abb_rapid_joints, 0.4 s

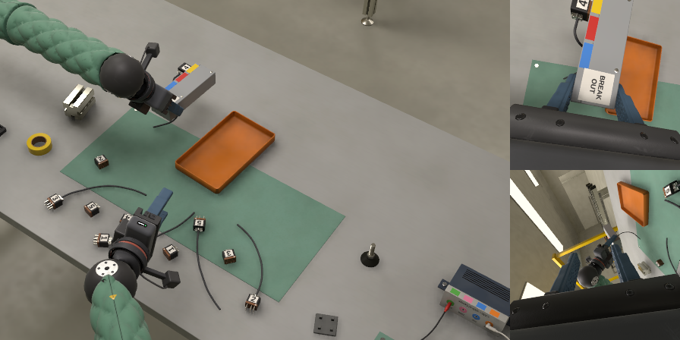R joints 91 34 -104 135 -10 -37 17, 579 162 225, 43 89 -13, -22 -4 -98, 50. L joints 16 77 -15 135 46 -100 -92, 591 520 137, 40 42 -82, 73 -68 1, 56. Torso joints 648. Camera 624 -782 1411, 9 65 -76, 99 -10 3
T_ROB_R: MoveAbsJ [91.2,34.2,-103.6,134.5,-10.0,-36.6,17.2], vmax, fine, tool0;
T_ROB_R: g_MoveTo 49.6;
T_ROB_L: MoveAbsJ [16.3,77.1,-14.8,134.7,46.3,-100.3,-91.6], vmax, fine, tool0;
T_ROB_L: g_MoveTo 55.8;
Set_torso [647.7];

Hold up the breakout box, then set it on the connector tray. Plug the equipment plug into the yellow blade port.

T_ROB_R: MoveAbsJ [91.2,34.0,-103.7,134.5,-10.0,-36.7,17.1], vmax, fine, tool0;
T_ROB_L: MoveAbsJ [27.6,65.1,-26.2,130.3,37.6,-106.8,-94.2], vmax, fine, tool0;
T_ROB_L: g_MoveTo 45.6;
